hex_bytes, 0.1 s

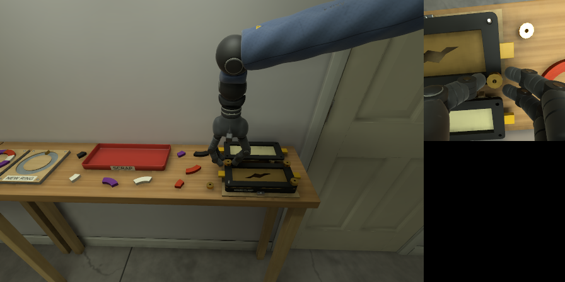R 56 467 546, 0 100 -1, -98 0 18, 27, tips 0 -25 176, 15 25 178, -15 24 178. Base. Head 2 35. Camera 1413, 0 58 82, 100 0 0

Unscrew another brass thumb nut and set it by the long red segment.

800800800800800800DFF80081A8008007EC8008007E9800800800800800800
